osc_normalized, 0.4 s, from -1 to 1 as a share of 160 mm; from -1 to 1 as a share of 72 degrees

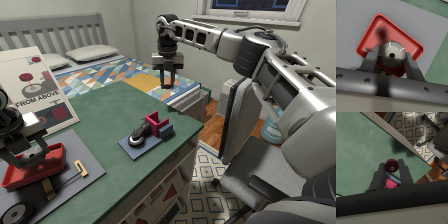R 570 -345 942, 0 0 -100, -47 -88 0, 27. L 527 122 878, 20 6 -98, 29 -96 0, 52. Base. Camera 113 -48 1217, 67 -44 -60, -55 -84 0

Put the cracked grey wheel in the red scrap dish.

[0.000, 0.000, 0.000, 0.000, 0.000, 0.000, 1.00, 0.019, 0.029, -0.155, -0.004, -0.006, 0.001, 0.24, 0.000, 0.000, 0.000]
